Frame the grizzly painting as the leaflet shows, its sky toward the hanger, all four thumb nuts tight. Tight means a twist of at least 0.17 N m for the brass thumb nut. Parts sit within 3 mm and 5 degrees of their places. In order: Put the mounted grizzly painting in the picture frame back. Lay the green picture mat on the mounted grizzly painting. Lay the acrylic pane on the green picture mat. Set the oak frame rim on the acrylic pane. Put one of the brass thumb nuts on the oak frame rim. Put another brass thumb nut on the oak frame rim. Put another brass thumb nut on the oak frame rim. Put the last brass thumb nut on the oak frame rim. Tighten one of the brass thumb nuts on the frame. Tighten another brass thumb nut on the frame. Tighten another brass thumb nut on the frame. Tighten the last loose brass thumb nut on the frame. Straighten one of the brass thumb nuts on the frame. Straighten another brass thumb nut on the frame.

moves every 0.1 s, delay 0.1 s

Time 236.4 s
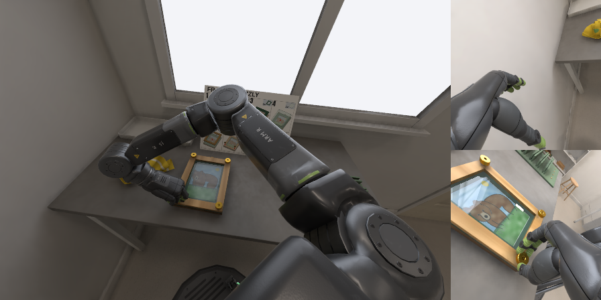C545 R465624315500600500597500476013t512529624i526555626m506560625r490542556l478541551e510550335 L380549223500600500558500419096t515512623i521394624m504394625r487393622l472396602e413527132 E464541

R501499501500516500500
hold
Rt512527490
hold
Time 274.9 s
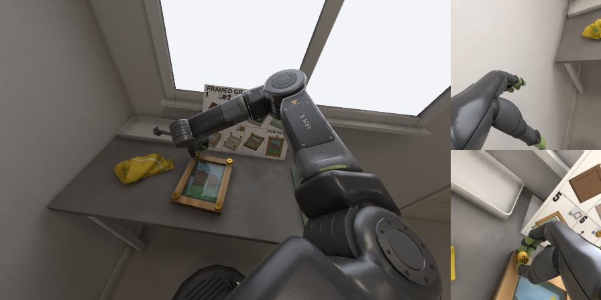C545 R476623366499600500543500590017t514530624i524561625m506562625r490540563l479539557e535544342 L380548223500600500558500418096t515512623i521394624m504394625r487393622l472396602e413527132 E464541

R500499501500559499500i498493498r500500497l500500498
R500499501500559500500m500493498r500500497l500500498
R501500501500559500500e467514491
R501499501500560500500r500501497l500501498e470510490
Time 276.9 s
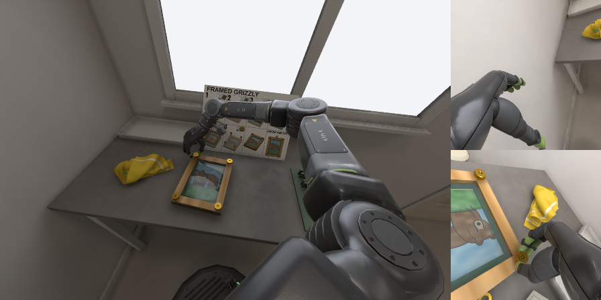C545 R476624366501600500402501479016t516530624i524561625m506561625r490542556l478541551e566554341 L380549223500600500558500418096t515512623i521394624m504394625r487393622l472396602e412527132 E464540

hold
hold
Rm500494498r500501500
Rt501506499i499496499m500497499
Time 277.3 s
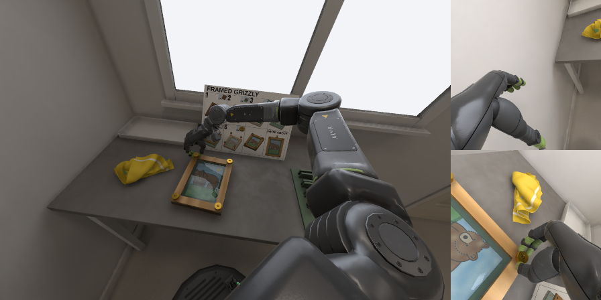C545 R476624366500600500400500495018t515529624i525562626m506562625r490542556l478541551e567552340 L380549223500600500558500418096t515512623i521394624m504394625r487393622l472396602e412527132 E464541

Rt500499500i500501500m500500499r500499500
Rm500501500r500499500
Rt500499500i500502500m500502500
Rt500498500i500502500m500502500
Rt500497500i500503500m500503500
Rt500495500i499506500m500507500r500499502l501498502
Rt500497500m500506500r500499506l501498505
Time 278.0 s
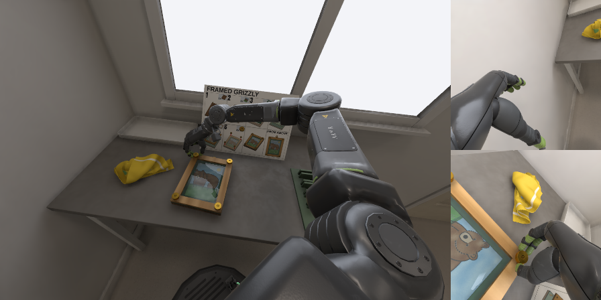C545 R476624366500600500400500495026t515526624i524567626m506567625r490541557l478541551e567552340 L380548223500600500558500418096t515512623i521394624m504394625r487393622l472396602e412527132 E464541

Rm500503500r500500505l500498505
Rr500500503
R500500500500489499500r500500502l500500502
R501500500500470499500r500500502l501500502
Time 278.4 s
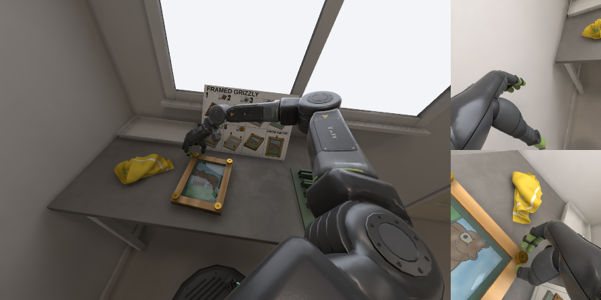C545 R476624366500600500400500491031t514524624i524570626m506570625r490541562l478539556e567553341 L380548223500600500558500418096t515512623i521394624m504394625r487393622l472396602e412527132 E464540

R501500500500455500500r500500502
R500500500500447501500r500500502l500500502
R499500500500443500500r500500502
R499499500500441500500
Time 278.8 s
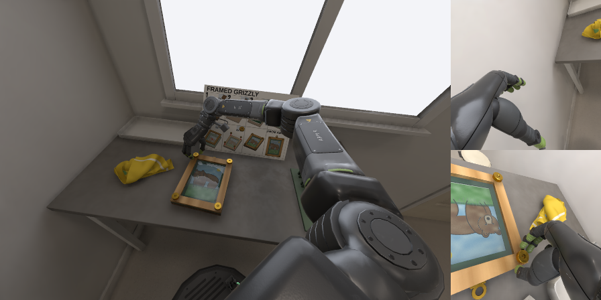C545 R476624366500600501429500429031t514524624i524570626m506570625r490541565l478539559e552559343 L380548223500600500558500418096t515512623i521394624m504394625r487393622l472396602e412527132 E464541

R500499500499441499500
R501499500500441499500
R500499500500442499500
R501499500501442499500
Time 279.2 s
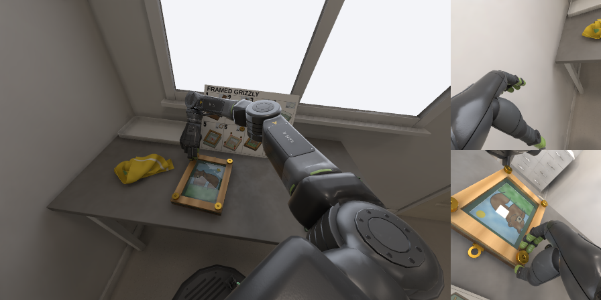C545 R476624366499600500503500400031t514524624i524570626m506570625r490541565l478539559e526561340 L380549223500600500558500418096t515512623i521394624m504394625r487393622l472396602e413527132 E464541

R501499500501442499500
R502499501501441499500
R501499501501441499500e485485494
R502499501501441499500
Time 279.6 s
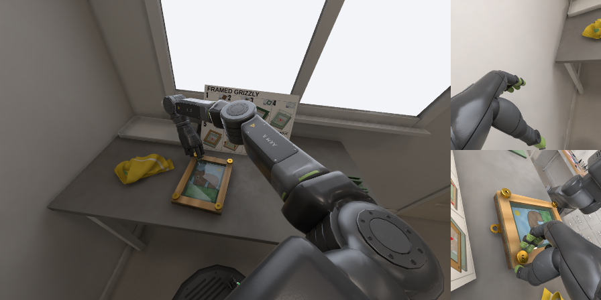C545 R476624365499600499575500434031t514524624i524570626m506570625r490541565l478539559e514558337 L380549223500600500558500419096t515512623i521394624m504394625r487393622l472396602e413527132 E464541

R502498501501442499500
R502499501501441500500
R501499501501442500500
R501499500500441500500e522475506
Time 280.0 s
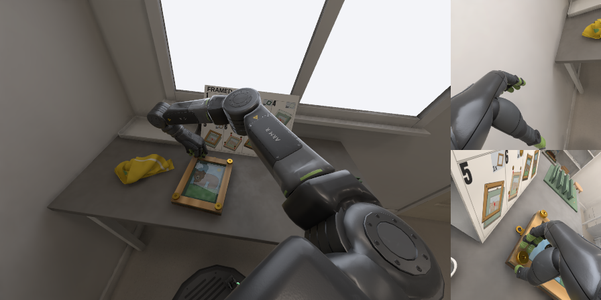C545 R476624366500600500600500510031t514524624i524570626m506570625r490541565l478539559e519550339 L380549223500600500558500418096t515512623i521394624m504394625r487393622l472396602e413527132 E464541

R501499500500442500500
R501499500500442500500
R501500500500442500500
R501499500500442500500
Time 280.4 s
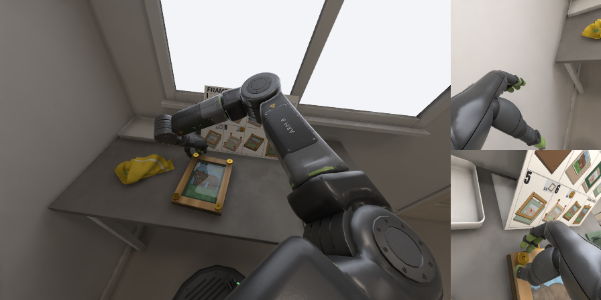C545 R476624366500600500560500580031t514524624i524570626m506570625r490541565l478539559e531542341 L380549223500600500558500418096t515512623i521394624m504394625r487393622l472396602e412527132 E464541

R501499499499443500500
R501499499499443500500e552500503
R501499500500447501500
R501500501500459501500e542510500
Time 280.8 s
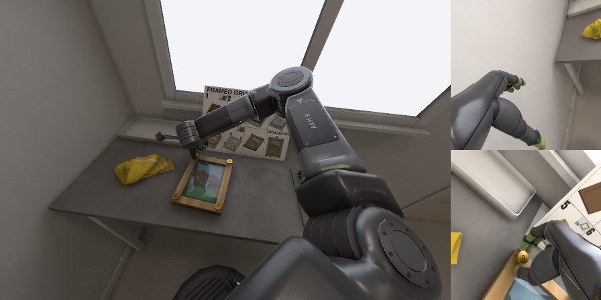C545 R476624366501600500486500599031t514524624i524570626m506570625r490541565l478539559e550541342 L380549223500600500558500418096t515512623i521394624m504394625r487393622l472396602e412528132 E464540

R501500501500473501500e530512499 Le502499500
R500500501500487501500
hold
hold
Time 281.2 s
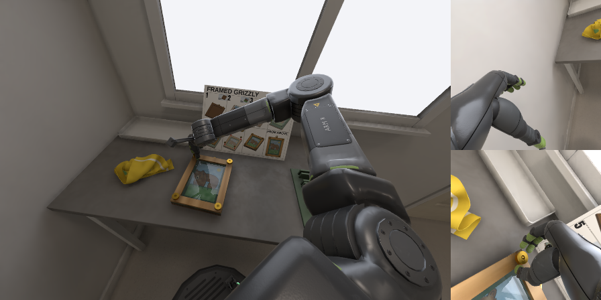C545 R476624366500600500461500592031t514524624i524570626m506570625r490541565l478539559e558543342 L380549223500600500558500418096t515512623i521394624m504394625r487393622l472396602e413527132 E464540

hold
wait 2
R500500502t501503500i500496500m500497500
Rt501505500i500494500m500495500
Rt500505500i500494500m500495500
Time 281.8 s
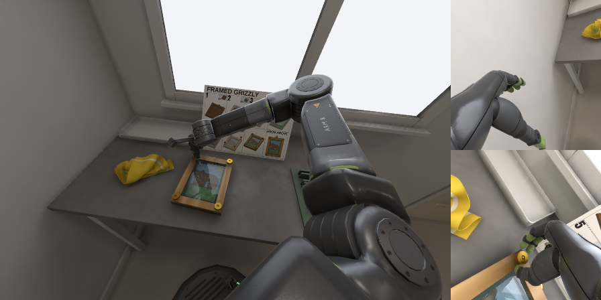C545 R476624366500600500462500592028t515525624i524568626m506568625r490541565l478539559e558543342 L380549223500600500558500418096t515512623i521394624m504394625r487393622l472396602e413527132 E464541

Rt500500499i500494500m500495500
Rt500499500i500494500m500495500
Ri500494500m500495500
Rm500495500
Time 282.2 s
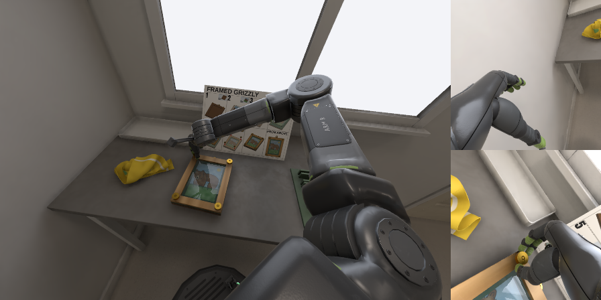C545 R476624366500600500462500592021t515525624i524561626m506561626r490541565l478539559e558543342 L380549223500600500558500418096t515512623i521394624m504394625r487393622l472396602e413527132 E464541

Ri500499500m500497500
Rt501512497i499494497m500496497
Rt502523493i498489495m500491495r500500497l501501498
Rt502523493i498488496
Rt502520494i498489496r500500497l501501497
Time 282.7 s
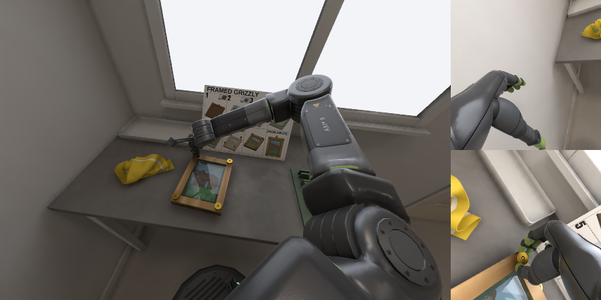C545 R476624366500600500462500593017t515528624i524559625m507559625r490541563l479540557e558543342 L380549223500600500558500418096t515512623i521394624m504394625r487393622l472396602e413527132 E464541

Rt502520494m499491496r500500497
Ri497489496l500500498
Rt502521494r500500497l500500498
hold
R501500500500506500500t502522493i498488496m499490496r500501497l500501498
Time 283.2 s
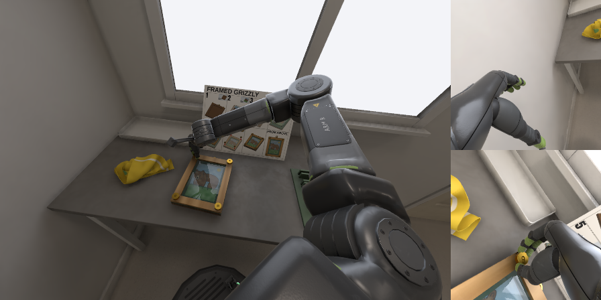C545 R476624366500600500462500593017t515528624i524559626m506559625r490541559l479540554e558543342 L380549223500600500558500418096t515512623i521394624m504394625r487393622l472396602e413527132 E464541

R501500500500517500500m499490495l500501498
R501500500500526499500t502523492m500489495r500501498l500501498
R501500500500530499500t503523492i497488495r499501498l500501498
R501499500500530500500t504523492i497488495m499488494
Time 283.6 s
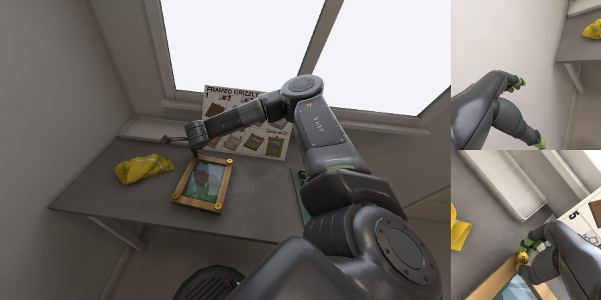C545 R476624366500600500492500600016t513528624i524558625m507560625r490542557l478542552e551544343 L380549223500600500558500418096t515512623i521394624m504394625r487393622l472396602e413527132 E464541

R501499500500528500500t505525492i497487495m498486494r499501499
R501499500500522500500
Rt506525491m500486493
R501499500500503500500t507526491
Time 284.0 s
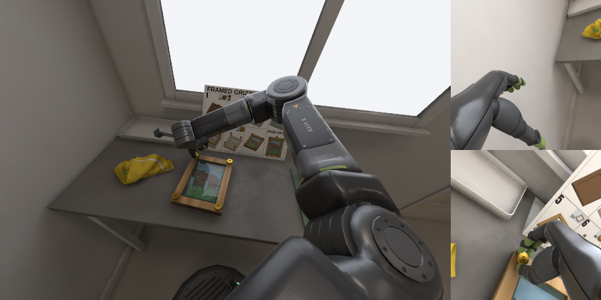C545 R476624366500600501522500598015t512529624i525557625m505559625r489543556l478542551e544545343 L380549223500600500558500418096t515512623i521394624m504394625r487393622l472396602e413527132 E464541

Rt507526490i496486494
hold
R500499500499504500500
R500499500499523500500
R500499500500541500500
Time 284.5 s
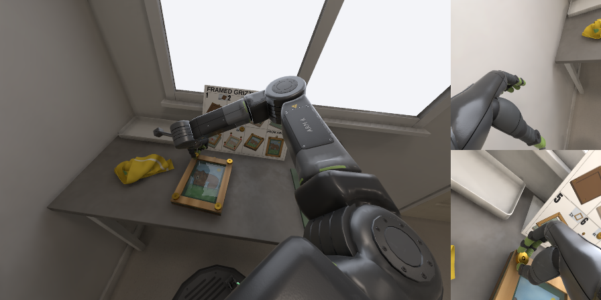C545 R476624366500600500526500597015t513529624i524558625m506560625r489543556l478542551e541546343 L380549223500600500558500418096t515512623i521394624m504394625r487393622l472396602e413527132 E464541

R500499500500534500500
R500499500500515500500
Rt509525491m499484492
hold
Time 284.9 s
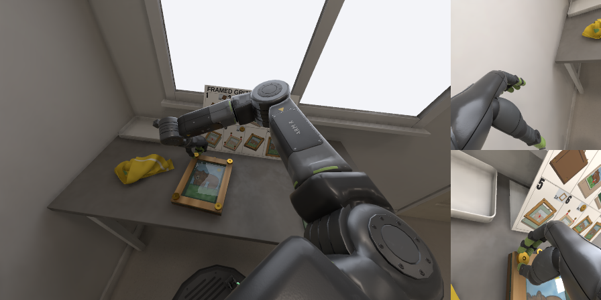C545 R476624366500600500559500581014t511530623i524557625m506561625r489543556l478542551e535548342 L380549223500600500558500418096t515512623i521394624m504394625r487393622l472396602e413527132 E464541

hold
R501499500500523500500
R501499500500543500500t510526491m501485493
R500499499500536500500
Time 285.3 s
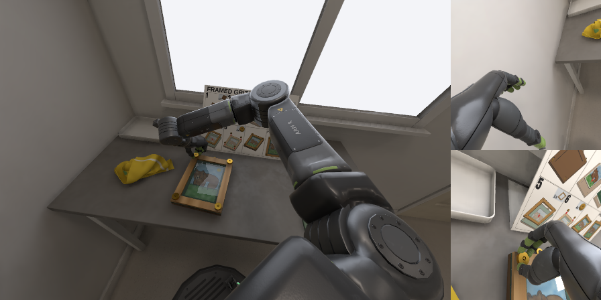C545 R476624366500600500573500568014t512530624i524557625m505560625r489543556l478542551e529550342 L380549223500600500558500418096t515512623i521394624m504394625r487393622l472396602e413527132 E464541

R500499499500515500500
R501499499500503500500
Rm498483492
hold
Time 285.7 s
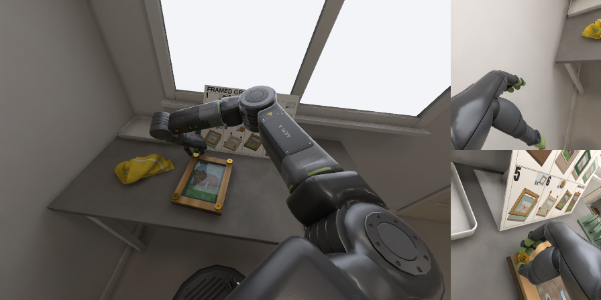C545 R476624366500600500587500550015t512530624i524557625m507561626r489543556l478542551e527552341 L380549223500600500558500418096t515512623i521394624m504394625r487393622l472396602e413527132 E464541

R501500499499507500500e494497498
R501500499499520500500e485494495
R501499499500524500500t511525490
hold
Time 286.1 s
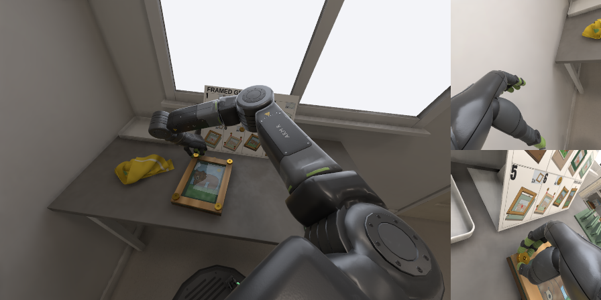C545 R476624366500600500594500535014t512530624i524557625m504560625r489543556l478542551e522551340 L380549223500600500558500419096t515512623i521394624m504394625r487393622l472396602e413527132 E464540

R501499499500505500500
hold
hold
Rt508519494i498490496m501488494
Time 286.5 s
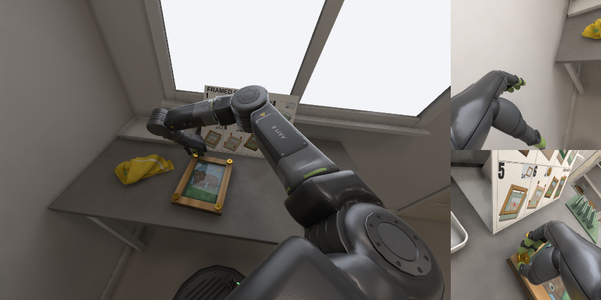C545 R476624366501600500596499528014t513530623i524557625m504561625r489543556l478542551e522551340 L380549223500600500558500418096t515512623i521394624m504394625r487393622l472396602e413527132 E464541

Rt503507499i499496499m501496499
Rt500499500i500501500m500501500
Rt500499500i499501500
Rt500498500i499502500m499501500
Rt501498500i499502500m499501500
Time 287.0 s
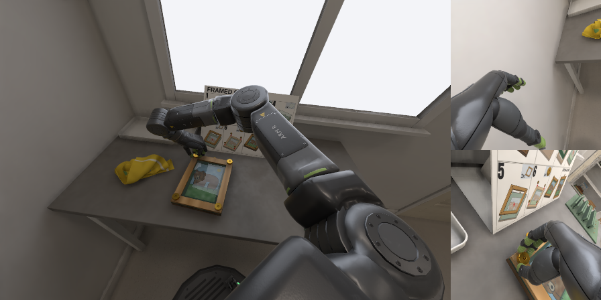C545 R476624366501600500596499527019t512528624i524560626m504563626r489543556l478542551e522551340 L380549223500600500558500418096t515512623i521394624m504394625r487393622l472396602e413527132 E464541

Rt501495500i500507500m500505500r500499501l500499501
Rt502495500i500511499m501507499r501497503l500500503
Rt502498500i500511499m502505499r500498506l500499504
Ri500504500r500499504l501497504
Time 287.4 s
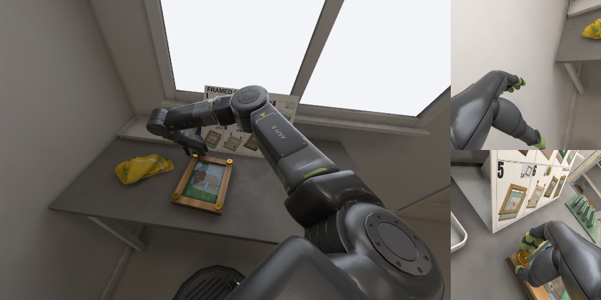C545 R476624366501600500596499527032t514523624i524570625m505569625r490540559l478541554e522551340 L380549223500600500558500418096t515512623i521394624m504394625r487393622l472396602e413527132 E464541

Rr500500503l501498505
Rm501500500r500500502
Rt500500501i500499500r500500502
Rr500500502l500500502
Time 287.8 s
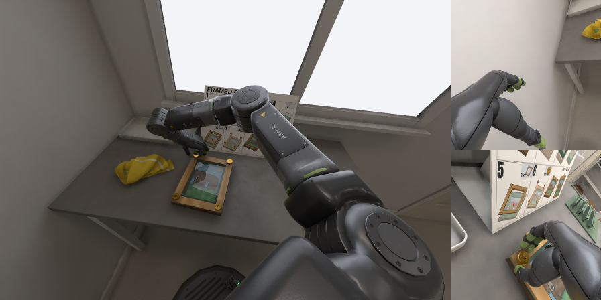C545 R476624366501600500596499527032t514524624i524570625m506570625r490540564l478539559e522551340 L380549223500600500558500418096t515512623i521394624m504394625r487393622l472396602e413527132 E464541

Rr500500502
Rr500500502
R501495500r500500502
R503486500500499501500
R508480500500494501500
R516482499500488500500
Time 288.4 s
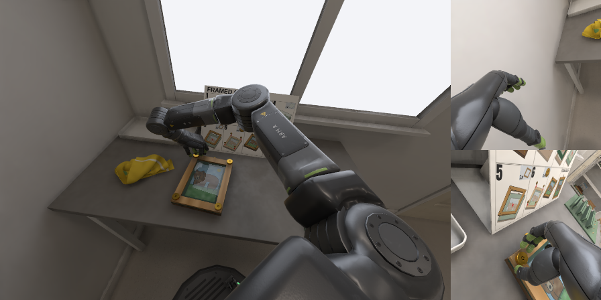C545 R476621366500600500596500529031t514524625i524570625m506570625r490540566l478539560e524548340 L380549223500600500558500418096t515512623i521394624m504394625r487393622l472396602e413527132 E464541

R522488498500483500500
R523491499500481500500
R522493500500479500500
R521494500500479500500
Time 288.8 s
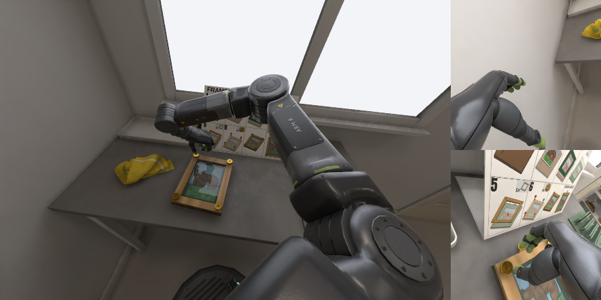C545 R484616366500600500586500550031t514524625i524570625m506570625r490540566l478539560e537543342 L380549223500600500558500418096t515512623i521394624m504394625r487393622l472396602e413527132 E464541

R521495500500479500500
R520496500500480500500
R519497500500480500500
R519498500500479500500
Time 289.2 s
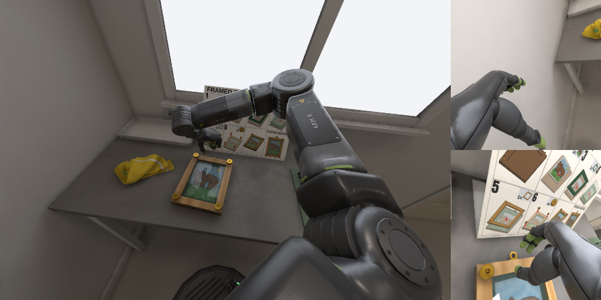C545 R492615365500600500568500573031t515524625i524570625m506570625r490540566l478539560e550540342 L380549223500600500558500418096t515512623i521394624m504394625r487393622l472396602e413527132 E464541

R519498500500479500500
R519499499500479500500
R520499498500480500500e536497493
R520500497500480500500
